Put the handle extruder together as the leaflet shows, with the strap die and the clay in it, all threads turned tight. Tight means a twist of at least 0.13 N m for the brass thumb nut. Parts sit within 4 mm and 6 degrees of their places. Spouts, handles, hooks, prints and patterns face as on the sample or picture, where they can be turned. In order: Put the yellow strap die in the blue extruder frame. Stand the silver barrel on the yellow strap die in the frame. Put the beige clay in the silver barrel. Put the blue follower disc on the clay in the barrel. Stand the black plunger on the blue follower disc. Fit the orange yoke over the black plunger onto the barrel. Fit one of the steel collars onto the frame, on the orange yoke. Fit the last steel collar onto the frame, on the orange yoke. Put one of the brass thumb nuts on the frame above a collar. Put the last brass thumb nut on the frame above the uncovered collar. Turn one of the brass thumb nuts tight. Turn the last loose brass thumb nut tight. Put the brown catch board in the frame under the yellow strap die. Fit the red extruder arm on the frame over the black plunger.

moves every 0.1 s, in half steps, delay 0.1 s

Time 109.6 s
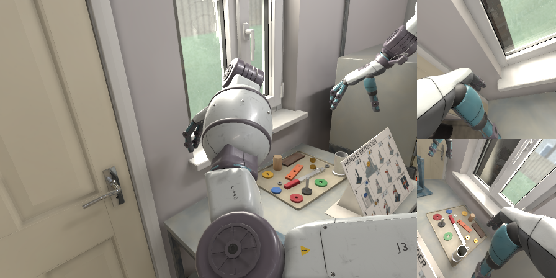C525 R630592494500600500413500549119t521486652i530630654m506630655e712452438 L495594438500600500587500451119t522514652i530370654m506370654e504578317

hold
R500496500 L500494500e504508504
R500484500e501484499 L500482500e515518514
R500468500e503470497 L501466501e523516519
R500454500501500501500e503458494 L500452500e525504521
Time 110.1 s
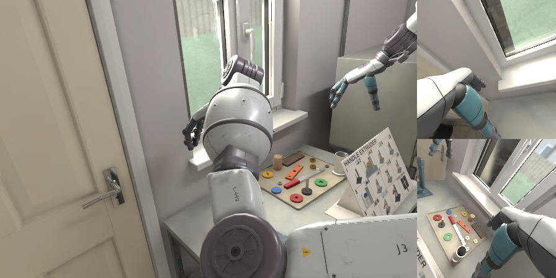C525 R630588495500600500413500549119t521486652i530630654m506630655e712449438 L495590438500600500587500451119t522514652i530370654m506370654e507581319

R500446500e497450489 L501444499500500503500e526494522
R500446500e498452490 L500446500e522486518
R500454500e500456497 L500454500e520480514
R500456500e503458500 L500456500e520476511
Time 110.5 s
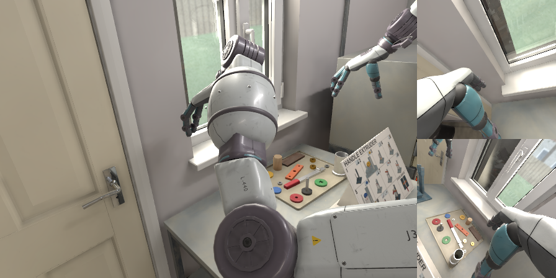C525 R630576495500600501413499549119t521486652i530630654m506630655e712438436 L495577438499600500587501451119t522514652i530370654m506370654e512578323

R500458500e499456501 L500456500e520474511
R500456500e499454501 L501456501e521474509
R500458500e499456504 L500458500e523474508
R500458500e500456506 L500460500e524474509
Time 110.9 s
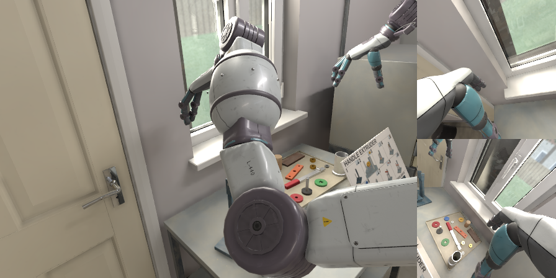C525 R630566495500600501413499549119t521486652i530630654m506630655e712429436 L495567438499600500587501451119t522514652i530370654m506370654e517572325

R500462500e499456507 L500464500e529478511
R500468500e503462514 L500474500e533484509
R500484500e508474524 L500488500499500499500e536492506
R499498501499500499500e501490520 L501504501e530508509
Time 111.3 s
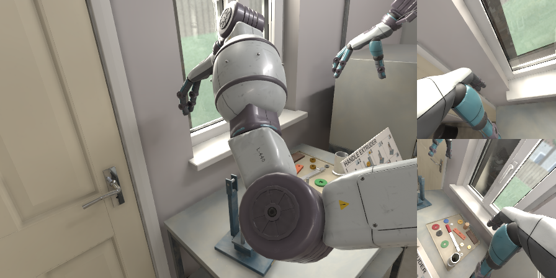C525 R630561494500600501413499549119t521486652i530630654m506630655e712421439 L495562438500600500587500451119t522514652i530370654m506370654e523568327

Re496500507 Le514514505
L499508501
R499494499 L497492500
hold
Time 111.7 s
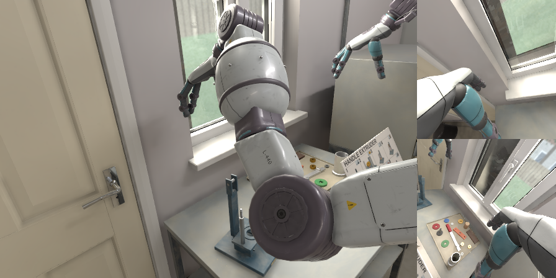C525 R630561495501600500413500549119t521486652i530630654m506630655e712421440 L494564438500600500587500451119t522514652i530370654m506370654e525570328

hold
B498504502
B496509505
B493515508
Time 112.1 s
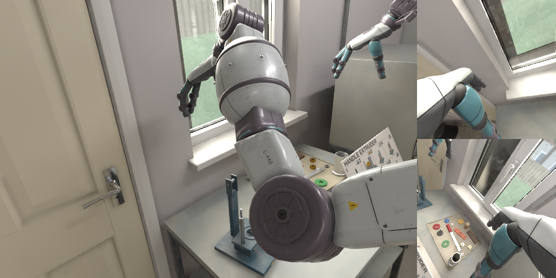C525 R629562493500600500412500548119t521486652i530630654m506630655e711421438 L494564436500600499588500452119t522514652i530370654m506370654e525570325

B490521511
B487527514
B485531516
B484533517
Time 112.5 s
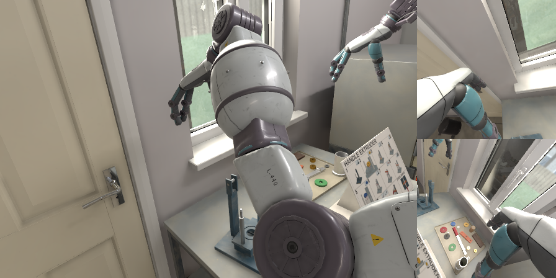C525 R620561477500600500410500544119t521486652i530630654m506630655e706421428 L488564413500600500590500456119t522514652i530370654m506370654e525570308

B484534518
B483535519
B483535518
B484533517
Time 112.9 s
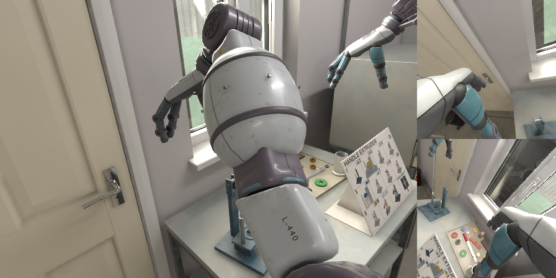C525 R612562460501600500408500540119t521486652i530630654m506630655e699421414 L483564390500600500592500460119t522514652i530370654m506370654e525570284

B485531516
B487527515
B489522512
B492517509
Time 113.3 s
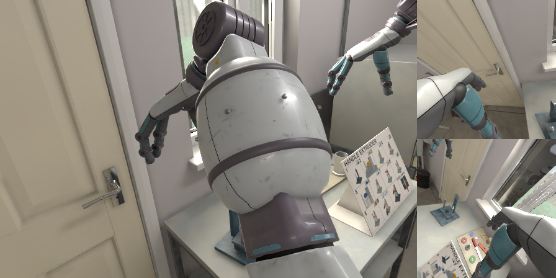C525 R606561444500600501407500536119t521486652i530630654m506630655e695421402 L480563368500600500593500464119t522514652i530370654m506370654e526570264

B495511506
B498505503
hold
hold
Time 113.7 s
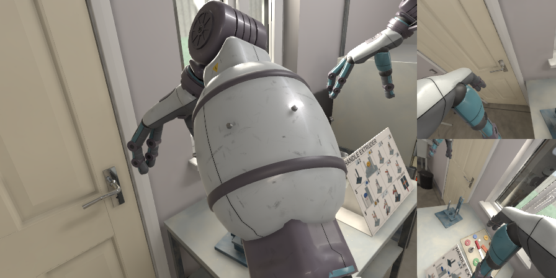C525 R604561440500600500406500535119t521486652i530630654m506630655e694421399 L479563363500600500594500465119t522514652i530370654m506370654e527570260

hold
hold
hold
hold
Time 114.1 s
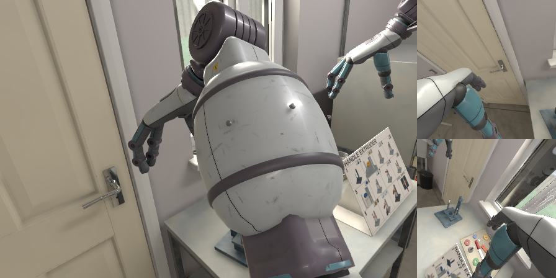C525 R604561441500600500406500535119t521486652i530630654m506630655e694421399 L479563363500600500594500465119t522514652i530370654m506370654e527570260

hold
hold
hold
Ri499500500m500495500
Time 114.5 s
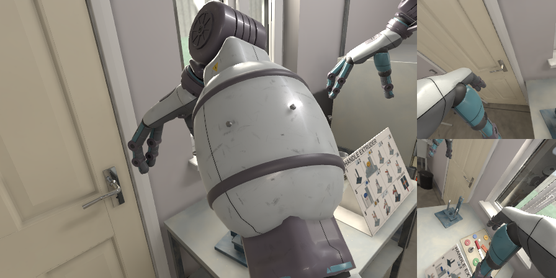C525 R604561441500600500406500535119t521486652i530630654m506630655e694421399 L479563364500600500594500465119t522514652i530370654m506370654e527570260

Ri496500500m500471496
Ri494500499m501438475
Ri493500499m502437452
Rm502460449
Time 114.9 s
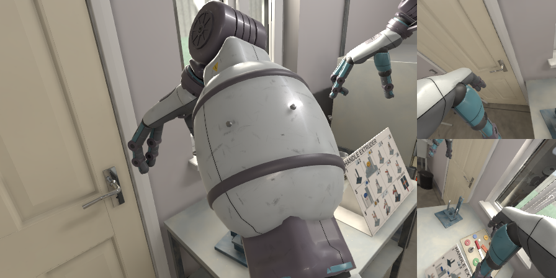C525 R604561441500600500406500535093t521486652i524629653m507570629e694421399 L479563363500600500594500465119t522514652i530370654m506370654e527570260

Rm502485468
Rm501496489
Rm501498493
Rm500499495
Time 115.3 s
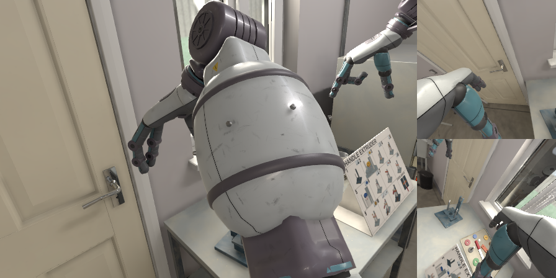C525 R604561441500600500406500535086t521486652i522630653m509555597e694421399 L479563363500600500594500465119t522514652i530370654m506370654e527570260

hold
hold
hold
R498500504
R496498511501500502500
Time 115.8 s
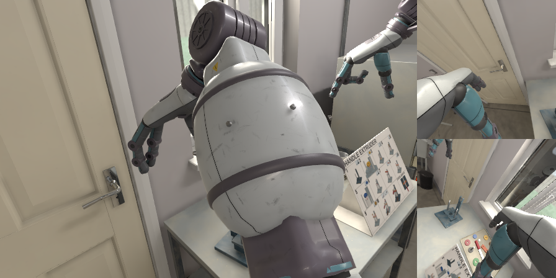C525 R604561441500600500406500535085t521486652i522630653m508554593e693421400 L479563363500600500594500465119t522514652i530370654m506370654e527570260

R495496519505500504500
R494494528506502505500
R494492538508502507500
R490490546508502507500
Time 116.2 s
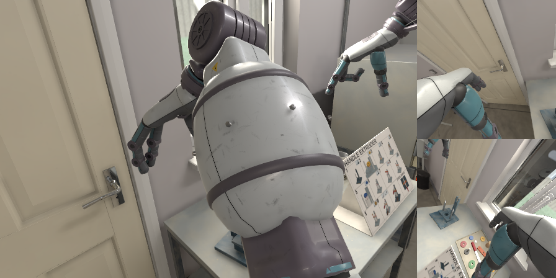C525 R602560447497600504407496535085t521486652i522630653m508554593e698424402 L479563363500600500594500465119t522514652i530370654m506370654e527570260

R488490553510502507500
R487488558512502509500
R487488565512504509500e542544531
R489488571512504509500
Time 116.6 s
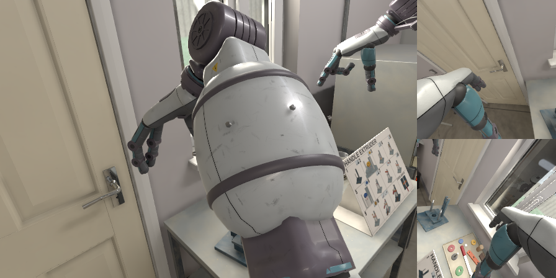C525 R599557461491599513408487537085t521486652i522630653m508554593e704431408 L479563363500600500594500465119t522514652i530370654m506370654e527570260

R490490576513504507500
R491492580513506507500e546566540
R492496582513506507500e551576544
R495500582512506506500e546580543
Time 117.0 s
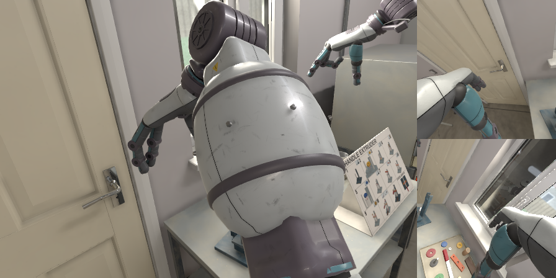C525 R597556479487597522410479538085t521486652i522630653m508554593e711443415 L479563363500600500594500465119t522514652i530370654m506370654e527570260

R496504584512506503500e541584544
R499512584510508500500e537590545
R502518582507508499500e531596544
R503528579506506498500e526600543
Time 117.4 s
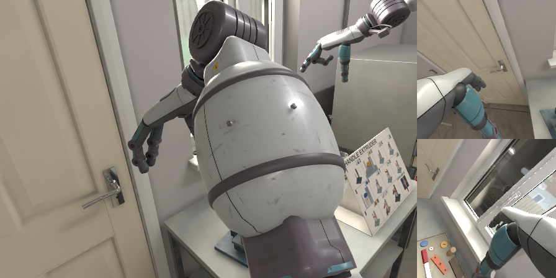C525 R597559497488595528412477542085t521486652i522630653m508554593e717460425 L479564363500600500594500465119t522514652i530370654m506370654e527570260

R505538575504504495500e519602544
R505548569501502492500e507600542
R502556562500500490500e498600540
R498566550497496487500e489600539
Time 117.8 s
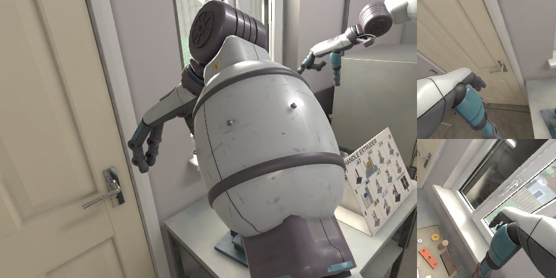C525 R598569509493596527411482542085t521486652i522629653m508554593e719481434 L479564364500600500594500465119t522514652i530370654m506370654e527570260

R491570540496494485500e478592537
R485572529493490485500e473590534
R477574520492486486500e462584532
R467568510490482487500e455580530
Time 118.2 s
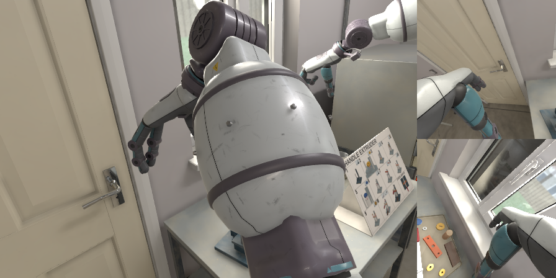C525 R594586516502598521406495534085t521486652i522629653m508554593e713500441 L479563364500600500594500465119t522514652i530370654m506370654e527570260

R460566501490480487500e452578527
R451558492490476490500
R445552487490474493500
R441546480491472495500
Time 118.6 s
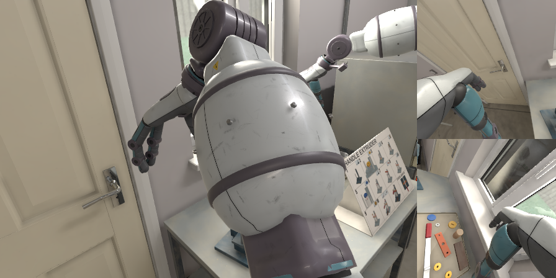C525 R583599513506599513401504516085t521486652i522629653m508554593e701516446 L479564363500600500594500465119t522514652i530370654m506370654e527570260

R436536476492472496500
R435528474493472498500
R435522475493472501500e437536510
R436516473494472502500e439526509
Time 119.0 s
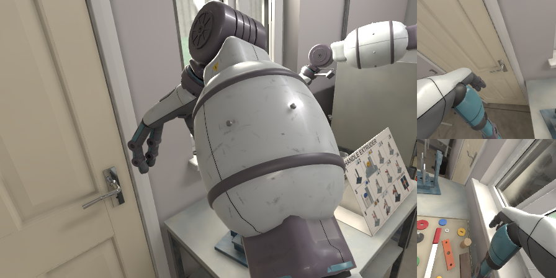C525 R569604508504600509400505494085t521486652i522629653m508554593e688526449 L479563364500600500594500465119t522514652i530370654m506370654e527570260

R438506472494472502500e438522508
R442506471495474504500e444522506
R446502473496476505500e454516503
R453500475498480504500e457514503
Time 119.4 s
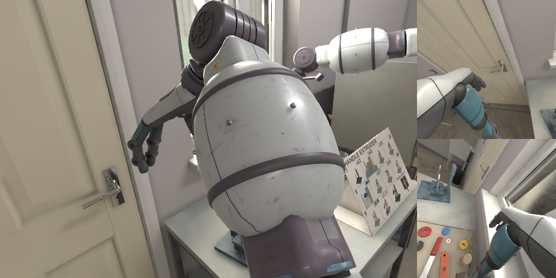C525 R558605502501600506403502476085t521486652i522629653m508554593e676530450 L479564363500600500594500465119t522514652i530370654m506370654e527570260

R457496480498482504500e460510501
R464494483498484504500e463508501
R473498485497488502500e470506500
R480498490498492501500
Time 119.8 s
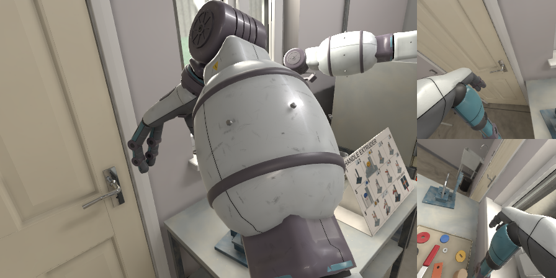C525 R550604498497600504407499464085t521486652i522629653m508554593e668532450 L479564363500600500594500465119t522514652i530370654m506370654e527570260

R487496493
R495500496501498502500
hold
hold
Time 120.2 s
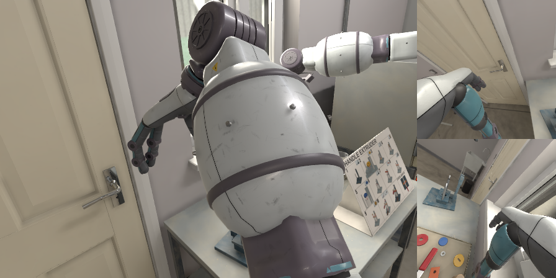C525 R548604497496600505407498463085t521486652i522629653m508554593e667532450 L479563363500600500594500465119t522514652i530370654m506370654e527570260

hold
R500500500
hold
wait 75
R500506500t500502501i500491502 L500508503501502502500t500498501i500502501m500502500e497500492
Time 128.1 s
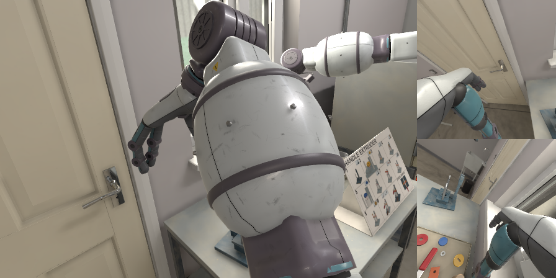C525 R548604497496600505407498463085t521486652i522629653m508554593e667532450 L479563364500600500594500465119t522514652i530370654m506370654e527570260

R500518500t500505501i500487502 L501518507504506502500t500495501i500505501m500506500e494500479
R502542499499500498500t500508501i500486501 L501538512508510501500t500492501i500508501m500509500e491502459
R502566499t500511501i500489500 L499558516512516503500t500490501i500509500m500510500e492506443
R502588496t500512501i500490500 L499582521515522503500t500490500i500510500m500510500e504532444
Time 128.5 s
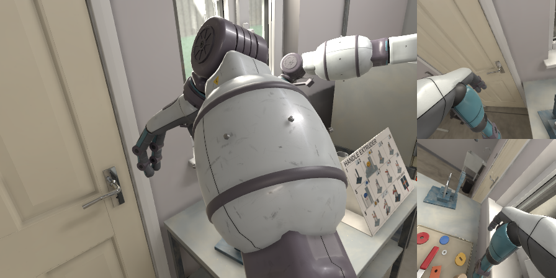C525 R549612497497600504407499463069t521494654i522613654m508554593e665535450 L479571366498600505591504458105t522505653i530379655m506379654e525570252

R502600496499502498500i500490498 L501594527520524503500t499489500i500510500m500511500e522556453
R504600499t500505499i500489493 L502600529521526501500t499489500i500510500m500511500e532566460
R502594499t500506499i502490487 L500598530521526501500t500489500i500511500m500511500e536562462
R503590498t500508499i502492486 L499600528523526500500t500489500i500511500m500511500e537558466
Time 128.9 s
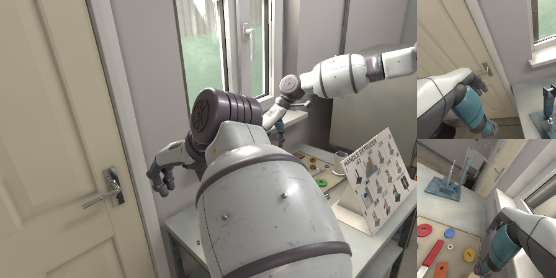C525 R549633497498600503407499463051t522505654i522598647m508554593e661543448 L480591373499598518582511443078t521491653i530393655m506392654e530582244

R502586496t500508498i501497492 L499602528523526500500t500490500i500511500m500511500e536554472
R502578499t501510492i501497494 L499602528522526498500t500491500i500511500m500511500e533548477
R500568500t502511484 L499602528523526497500t500491500i500511500m500511500e529540485
R501548502500502500500t502512487i500498500m500500499 L499602528523526497500t500491500i500511500m500511500
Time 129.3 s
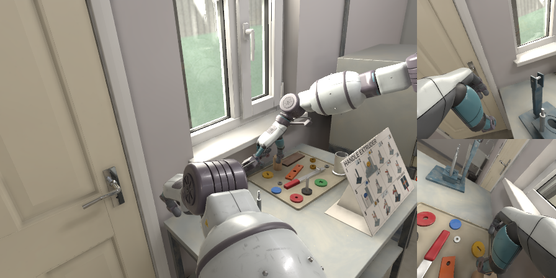C525 R549651496497600503407499463033t524520642i524592636m508554593e655552445 L480615381506594534568521429049t521478653i530409655m506408654e537591240

R501528502t500513499i501491497m500500497 L496598528522526496500t500491500i500511500m500511500
R500516500t500516502i503485494m500499496 L500588526519522495500t500490500i500511500m500511500
Rt500514501i503486493m500500496 L497572522516518498500t500490500i500506500m500505500
R500502500t500493494i499509502m500500502 L498550514510512497500t500491500i500505500m500505500
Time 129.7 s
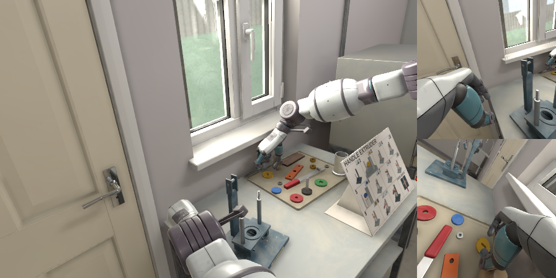C525 R549654496497600503407499464011t524535642i527579631m508554589e654555444 L480631386514589543557528423028t521468654i530420655m506419655e540595242

Rt500488492 L498528507506506498500t501492498i500507498m500504499
L500514503t500500499i500501500m500501500
L501508502t500499500i500499500m500501500
Lt500493499i500504499m500502499
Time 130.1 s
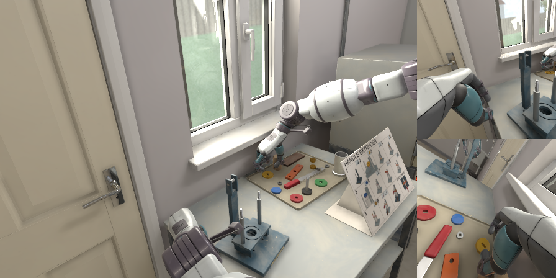C525 R549654496497600503407499464029t524524634i525593635m508554593e654555444 L480635387516588545556529422021t522463653i530423654m506422654e541595243

Lt500501501i500499500m499500500
Lt500501500i500499500m499500500
Lt500503501m500499501
hold
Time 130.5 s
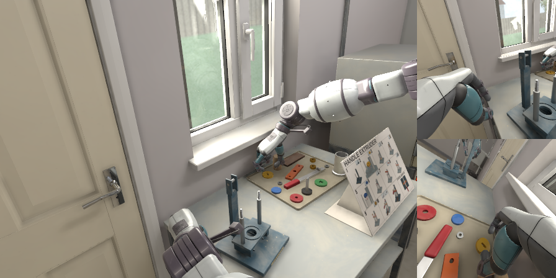C525 R549654496498600503407499464030t524523634i525593635m508554593e654555444 L480635387516588545556529422019t522462653i530422654m506422655e541595243

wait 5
R500504500
R498512501502498499500
R498524501
R497532500
